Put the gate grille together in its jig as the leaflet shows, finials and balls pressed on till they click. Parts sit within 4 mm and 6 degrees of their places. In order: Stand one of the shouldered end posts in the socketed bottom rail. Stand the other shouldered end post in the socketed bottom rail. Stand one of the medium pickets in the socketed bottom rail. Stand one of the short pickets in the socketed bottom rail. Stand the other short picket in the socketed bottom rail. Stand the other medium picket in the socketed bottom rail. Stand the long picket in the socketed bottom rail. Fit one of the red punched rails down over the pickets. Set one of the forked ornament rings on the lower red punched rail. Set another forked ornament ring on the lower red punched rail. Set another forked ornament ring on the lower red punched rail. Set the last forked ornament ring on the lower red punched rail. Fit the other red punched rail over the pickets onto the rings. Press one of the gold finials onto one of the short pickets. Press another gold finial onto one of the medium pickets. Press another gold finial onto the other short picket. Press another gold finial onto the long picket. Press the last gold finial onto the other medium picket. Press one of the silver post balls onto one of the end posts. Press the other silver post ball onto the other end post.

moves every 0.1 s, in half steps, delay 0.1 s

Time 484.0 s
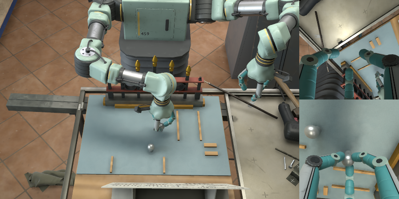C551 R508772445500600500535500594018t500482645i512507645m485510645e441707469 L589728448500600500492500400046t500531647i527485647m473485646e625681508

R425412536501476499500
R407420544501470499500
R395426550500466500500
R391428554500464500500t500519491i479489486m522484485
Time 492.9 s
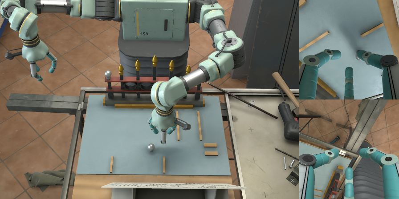C551 R394736478501600500514500599046t500469647i527516647m473516647e363699538 L505768426500600501498501400038t500527646i523486647m476486647e563701466

R503496503 L447524489
hold
hold
hold
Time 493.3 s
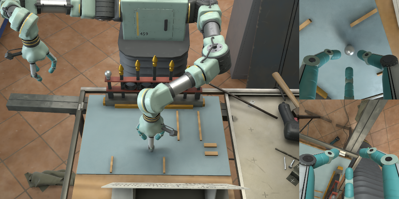C551 R394736478500600500514500599046t500469647i527516647m473516647e363699537 L498772424500600500498500400038t500527646i523486647m476486647e556704465

hold
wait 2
R504496501 L506498503
hold
hold
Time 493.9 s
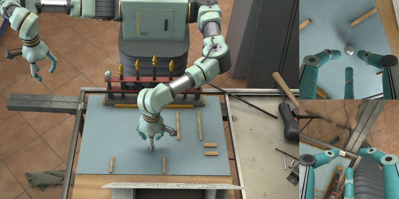C551 R394736478500600500514500599046t500469647i527516647m473516647e363699537 L498772424500600500498500400038t500527646i523486647m476486647e556704465

L506498503
hold
hold
hold
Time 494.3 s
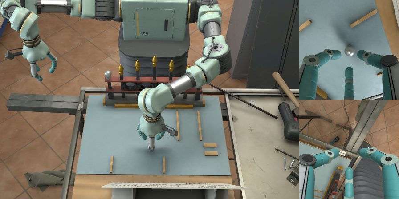C551 R394735478500600500514500599046t500469647i527516647m473516647e363698537 L499772424500600500498500400038t500527646i523486647m476486647e556704465

L502506504
L502516504500498500500
L502528504
L500536503
L500536503
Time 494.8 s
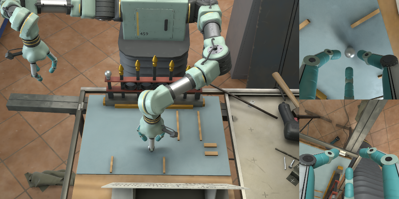C551 R394735478500600500514500599046t500469647i527516647m473516647e363699537 L499776424500600500499500400038t500527646i523486647m476486647e556706465

L502536504
L503528503
L503522503t500496500i496502500m504502500
L503514503i496503500m505503500
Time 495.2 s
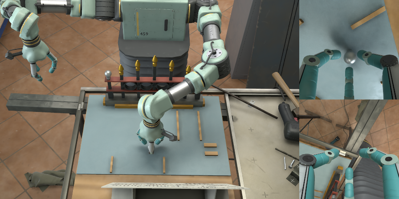C551 R394735478500600500514500599046t500469647i527516647m473516647e363699537 L499781424500600500499500400037t500527646i523487647m476487647e556710465

Lt500496500i496503500
Lt500496500i496503500m505503500
Lt500496500i496502500m505503500
L503498503t500495500i495502500m505503500
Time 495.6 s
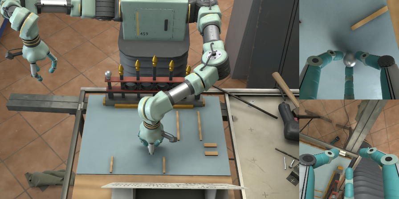C551 R394735478500600500514500599046t500469647i527516647m473516647e363699537 L499782424500600500499500400025t500521646i518490647m482490647e556710464

Lt500501500i495502500m501500500
Lt500495498i493504497m508504496
Lt500484492i481511488m521512487
L501492501t500479490i476514484m526515483
L501478501t500481490
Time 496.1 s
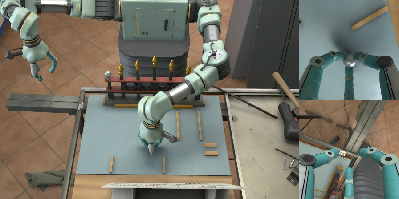C551 R394735478500600500514500599046t500469647i527516647m473516647e363699537 L499782424500600500499500400021t500520646i516491646m484491646e556711464

L503454503m524514484
L504428507
L516410515500504500500t500482491
L531402529500508500500
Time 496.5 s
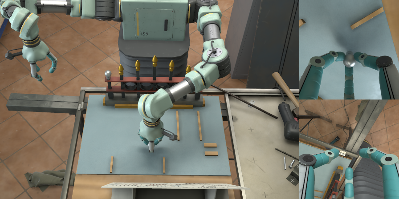C551 R394735478500600500514500599046t500469647i527516647m473516647e363699537 L499775424500600500499500400020t500519646i515492646m484491646e557705465

L552406547500512500500
L573414566500518500500
L587424579500522500500
L596430588501524499500t500481490i476513483m525515483
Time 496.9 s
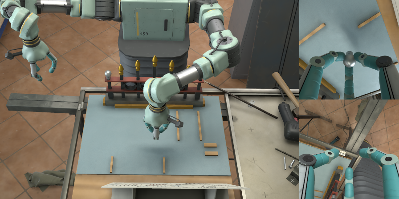C551 R394735478500600500514500599046t500469647i527516647m473516647e363699537 L507761431500600499492499400020t500519646i515492646m484491646e570694469

L599432590501524499500t500478488i473515480m528517480
L599432590503524500500t500476486i470517477m530518477
L597432589503524500500t500475485i469517476m532519475
L599432590503524500500
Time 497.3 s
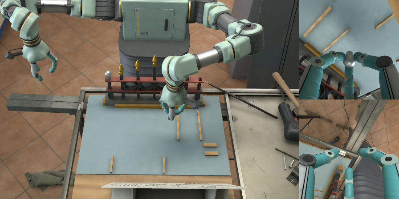C551 R394735478500600500514500599046t500469647i527516647m473516647e363699537 L522750445500600500479500402020t500519646i515492646m484491646e589686476

L599432590500526500500
L599434590500526500500
L593438593500526500500
L582444599501524499500
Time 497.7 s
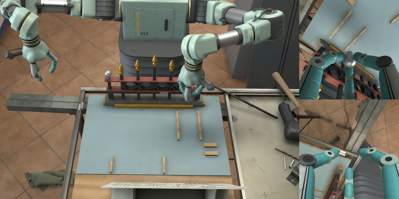C551 R394735478500600500514500599046t500469647i527516647m473516647e363699537 L538740459500600499465499406019t500518645i515491646m484491646e605680488

L565458606501524499500
L543476609501522499500
L524494600503518500500
L511506576503514500500
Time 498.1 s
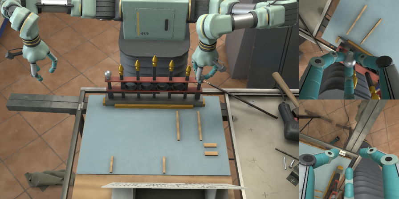C551 R395735478500600500514500599046t500469647i527516647m473516647e363699537 L548734475500600499453499412019t500518645i515491646m484491646e616679498

L504510548
Lt500478488i472516479m529518478
Lt500483492i478513485m523515484
L502500504
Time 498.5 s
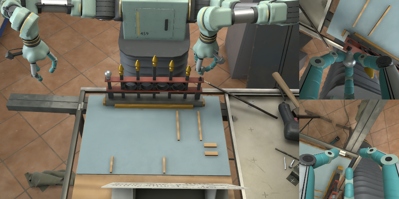C551 R394735478500600500514500599046t500469647i527516647m473516647e363699537 L548735483500600500449500414020t500518645i515491646m484491646e617680499

hold
hold
L502504504
L503508503
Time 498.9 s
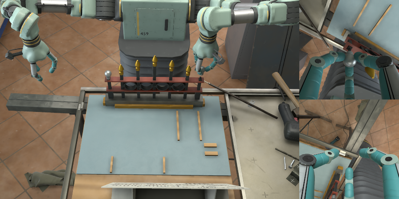C551 R394735478500600500514500599046t500469647i527516647m473516647e363699537 L548736483500600501449500414020t500519646i515492646m484491646e617680499

L501514501500500503500
L501518501
L503520503
L503520503
